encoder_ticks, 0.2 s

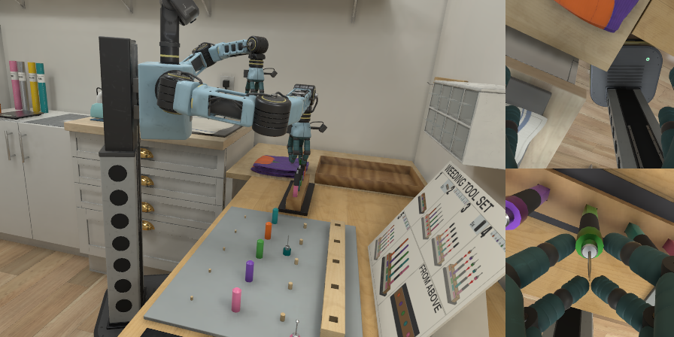R joints 82 36 -79 98 84 -97 153, 482 -127 144, 0 0 -100, -5 -100 0, 18, tips 18 -17 131, 19 17 131, -19 9 128, -19 -8 128. L joints 132 59 -107 115 -63 98 -35, 393 225 299, 0 0 -100, 0 -100 0, 112, tips 19 66 131, 19 -66 131, -19 -66 131, -19 66 131. Torso joints 622. Base. Camera 66 -1250 466, 22 93 -29, 98 -21 6
2981,2461,1147,3159,3008,945,3793,18,18,-17,131,19,17,131,-19,9,128,-19,-8,128,3544,2715,831,3359,1331,3166,1654,112,19,66,131,19,-66,131,-19,-66,131,-19,66,131,622,0,0,2048

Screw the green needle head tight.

2990,2478,1135,3157,3015,953,3372,23,18,-19,131,19,19,131,-19,14,129,-19,-13,129,3544,2716,830,3360,1331,3166,1654,112,19,66,131,19,-66,131,-19,-66,131,-19,66,131,622,0,0,2048
